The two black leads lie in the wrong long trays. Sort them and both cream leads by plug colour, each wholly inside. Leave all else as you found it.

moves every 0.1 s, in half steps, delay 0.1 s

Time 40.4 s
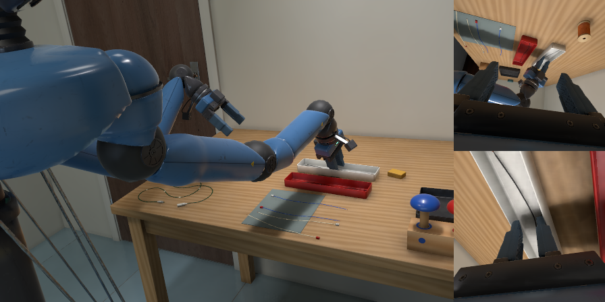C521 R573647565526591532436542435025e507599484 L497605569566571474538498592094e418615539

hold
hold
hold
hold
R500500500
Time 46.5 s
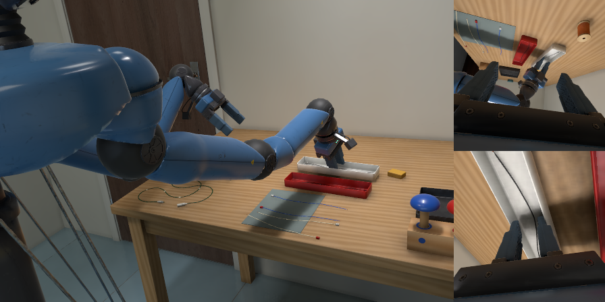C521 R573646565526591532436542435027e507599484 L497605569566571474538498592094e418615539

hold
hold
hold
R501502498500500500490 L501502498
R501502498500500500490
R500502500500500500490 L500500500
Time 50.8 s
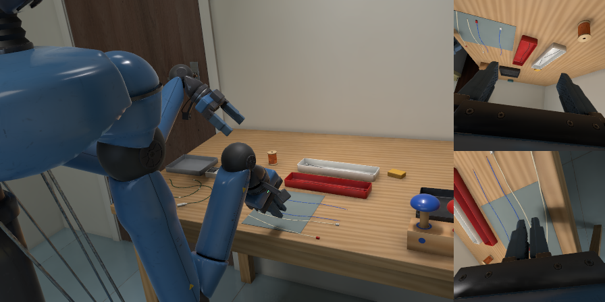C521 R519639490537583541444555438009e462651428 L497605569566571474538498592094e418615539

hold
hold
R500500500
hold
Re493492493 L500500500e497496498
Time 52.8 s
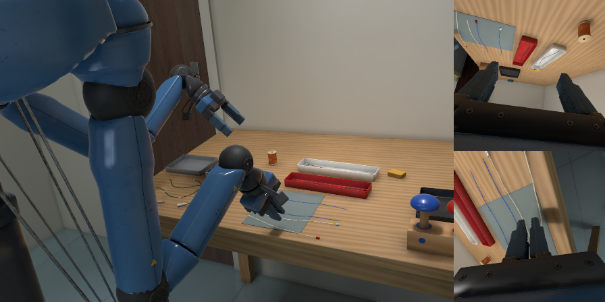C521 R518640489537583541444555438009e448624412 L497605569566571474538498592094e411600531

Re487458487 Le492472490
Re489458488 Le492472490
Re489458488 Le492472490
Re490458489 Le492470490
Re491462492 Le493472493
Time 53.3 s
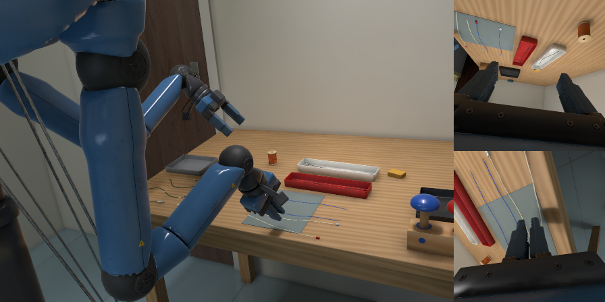C521 R518640489537583541444555438009e445615409 L497605569566571474538498592094e409594529

R500498500e494470494 Le494478494
Re496478495 L500498500e496484495
Re497482498 Le497486498
R498498499
Re498492499 Le498494499
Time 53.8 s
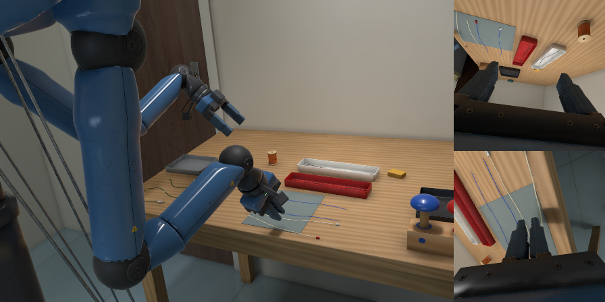C521 R518640489537583541444555438009e444607407 L497605569566571474538498592094e408588528

R500496500
hold
hold
hold
R500500500494500506500
R500502500488500511500
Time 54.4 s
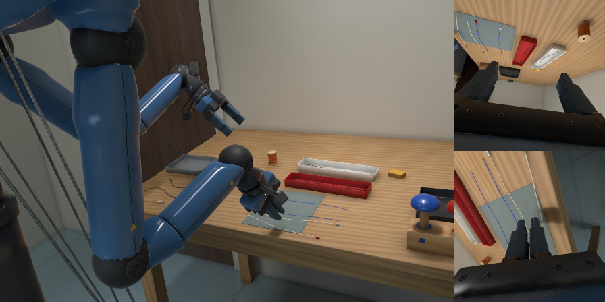C521 R518639489537583541444555438009e444606407 L497605569566571474538498592094e407587527

R500504500481500518500
R500504500475500524500
R500504500472500525500
R500506500471500526500
R500504500471500526500
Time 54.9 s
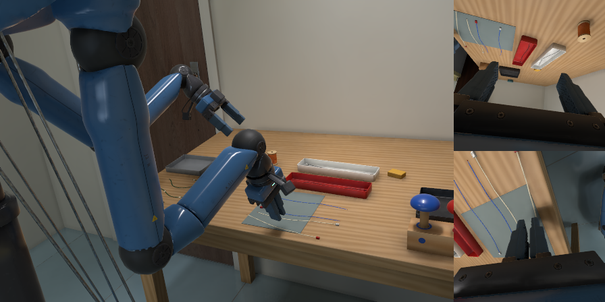C521 R518641489519596521436528429009e457607422 L497605569566571474538498592094e407587527

R500502500474500526500
R500502500480500520500
R500502500484500513500
R500500500491500506500
L498498499
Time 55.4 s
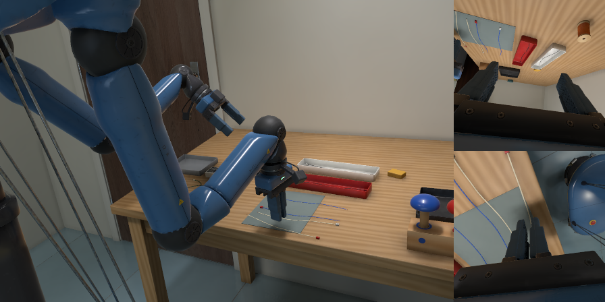C521 R518642489501600501433501426009e467606432 L497605569566571474538498592094e407587527

hold
hold
R500510500500498500500
R500522500499494502500
R500530500499494502500
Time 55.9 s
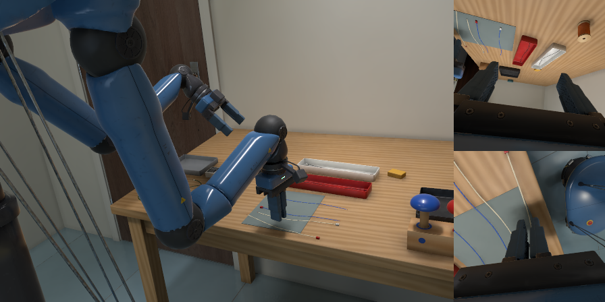C521 R518643489500600500434500425009e466606432 L497605569566571474538498592094e407587527

R501534498500496500500
R501528498
R500518500
hold
R498506499500498500500
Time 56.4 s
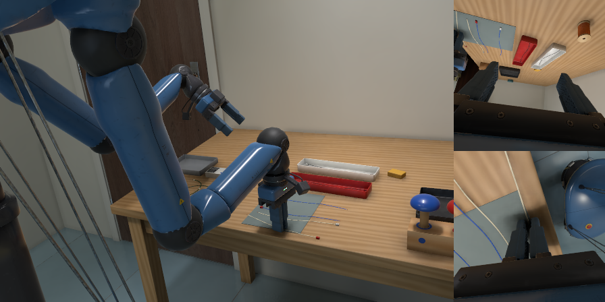C521 R519650489500600500436500423009e466606431 L497605569566571474538498592094e407587527

hold
hold
R498504499
R498502499500500500491
hold
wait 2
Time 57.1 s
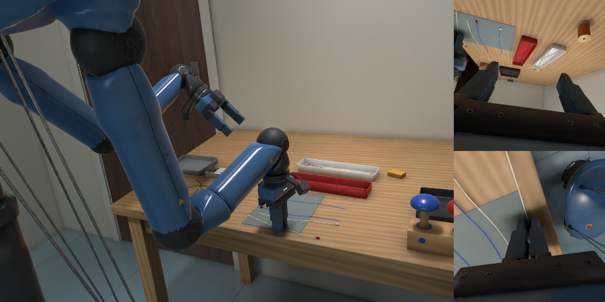C521 R519650489500600500437500423009e466606431 L497605569566571474538498592094e407587527

hold
hold
R502500501
R499494502501500498500
R500484500504500498500
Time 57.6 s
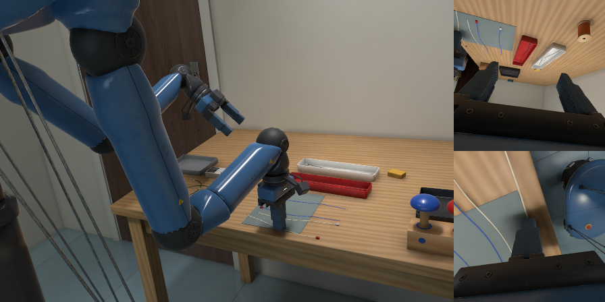C521 R518650489500600500437500423000e466606431 L497605569566571474538498592094e407587527

R500468500506500494500
R500452500511500490500
R498442499513500487500
R498436499513500487500
R500440500512500489500
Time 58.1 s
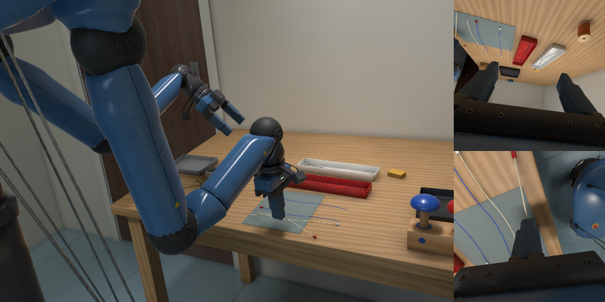C521 R518638489509599509437513423000e463607428 L497605569566571474538498592094e407587527

R500450500511500490500
R501464498507500493500
R501478498505500496500
R500490500
hold
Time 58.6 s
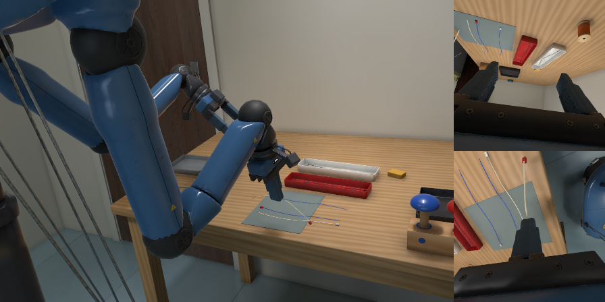C521 R519627489515597517438523425000e462607427 L497605569566571474538498592094e407587527

hold
hold
hold
hold
hold
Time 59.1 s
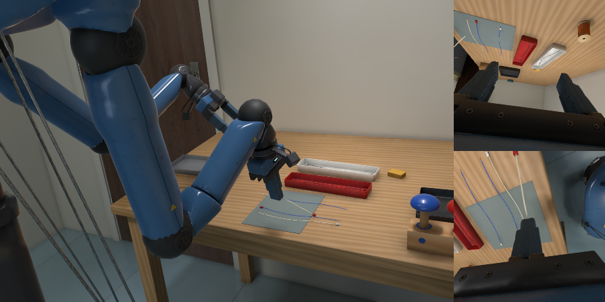C521 R518627489515597517438523425000e462607427 L497605569566571474538498592094e407587527

R500500500
hold
hold
hold
hold
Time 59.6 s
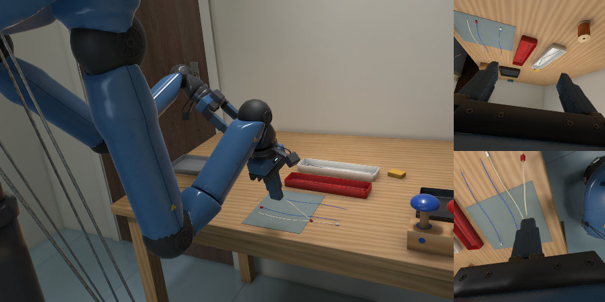C521 R518627489515597517438523425000e462607427 L497605569566571474538498592094e407587527

hold
hold
hold
hold
hold
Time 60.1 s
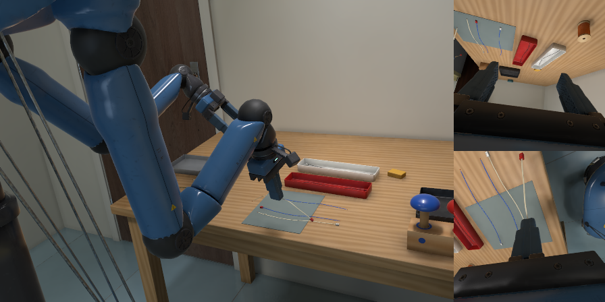C521 R518627489515597517438523425000e462607427 L497605569566571474538498592094e407587527

hold
hold
hold
hold
hold
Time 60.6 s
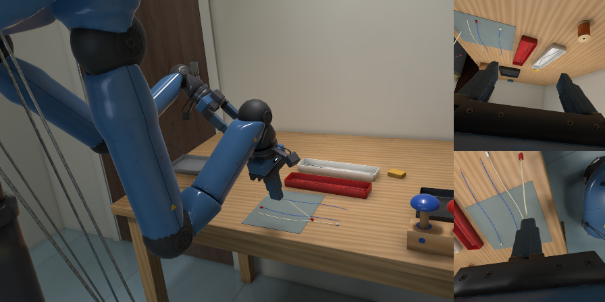C521 R518627489515597517438523425000e462607427 L497605569566571474538498592094e407587527

hold
hold
hold
hold
hold
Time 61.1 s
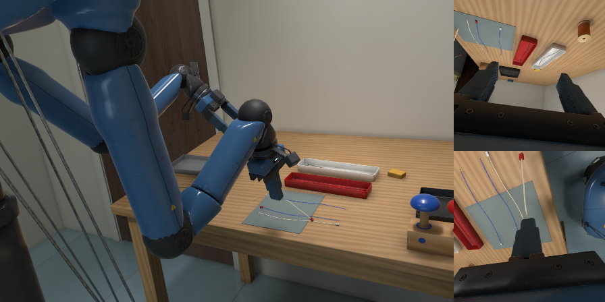C521 R518627489515597517438523425000e462607427 L497605569566571474538498592094e407587527

hold
hold
R506498509
R516498520498498499500
R532498538497494501500
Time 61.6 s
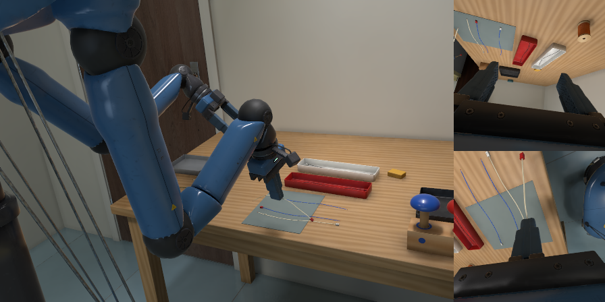C521 R519627491515597517439523424000e464607429 L497605569566571474538498592094e407587527

R546498554497490501500
R557496566494488501500
R563496575493488503500
R565494579494488501500
R565494579494486501500
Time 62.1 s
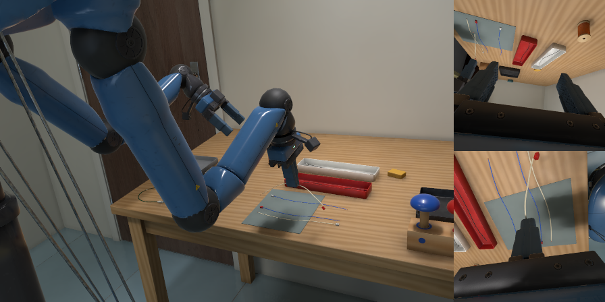C521 R534627508512598513446518418000e480600447 L497605569566571474538498592094e407587527

R565496576496486502500
R563496572496488502500
R554498564497490501500
R545500556498492499500
R536504543
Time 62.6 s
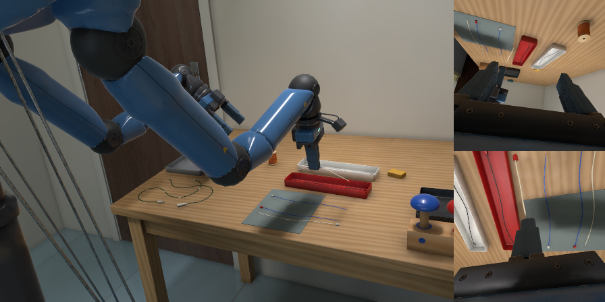C521 R551626528508599510456512411000e495585465 L497605569566571474538498592094e407587527

R529508533500498500500
R521516523
R515524517
R510536511
R506544506
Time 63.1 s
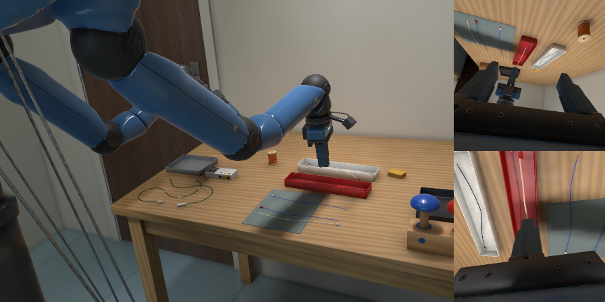C521 R557631535508599509457512410000e500578470 L497605569566571474538498592094e407587527

R501550503
R500552500
R500550500
R500540500
R500526500
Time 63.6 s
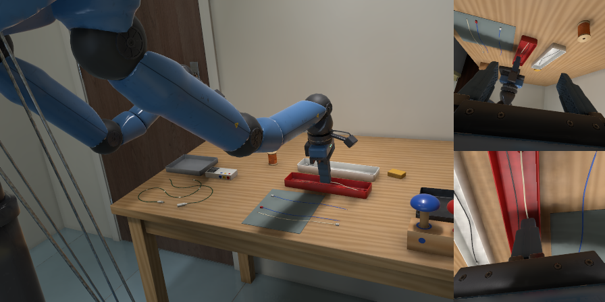C521 R558645536508599509457512410000e500577471 L497605569566571474538498592094e407587527

R500516500
R498508499
R498502499
hold
hold
